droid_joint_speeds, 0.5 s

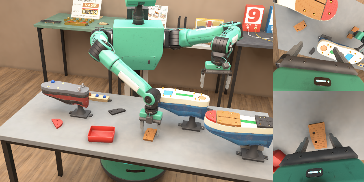R joints 100 -3 -127 63 -62 62 74, 670 55 22, 1 -1 -100, 30 95 -1, 75. L joints 118 46 -111 79 108 -94 24, 663 361 289, 0 0 -100, -10 -99 0, 110. Torso joints 561. Base. Camera 1942 -64 907, -89 3 -45, 2 100 2

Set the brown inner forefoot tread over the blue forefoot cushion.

[-0.04, 0.02, 0.06, -0.01, -0.07, 0.03, 0.02, 0.32, 0.00, 0.00, 0.00, 0.00, 0.00, 0.00, 0.00, 0.00, 0.002, 0.000, 0.000, 0.000]
